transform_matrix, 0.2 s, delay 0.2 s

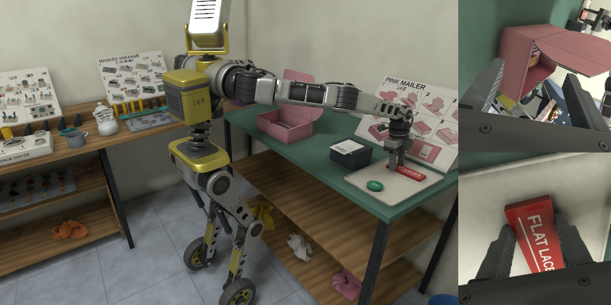R 529 -524 21, 1 -16 -99, 100 -7 2, 44. L 558 252 152, -8 -87 -50, -2 -50 87, 64. Base. Camera -533 -935 642, 49 72 -48, 81 -59 -6
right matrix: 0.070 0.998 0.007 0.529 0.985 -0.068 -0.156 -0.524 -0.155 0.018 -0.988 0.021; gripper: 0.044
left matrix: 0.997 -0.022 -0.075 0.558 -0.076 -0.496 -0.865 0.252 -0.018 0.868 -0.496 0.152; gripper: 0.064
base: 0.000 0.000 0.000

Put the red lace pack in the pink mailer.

right matrix: 0.070 0.998 0.008 0.521 0.985 -0.068 -0.156 -0.500 -0.155 0.019 -0.988 0.114; gripper: 0.034
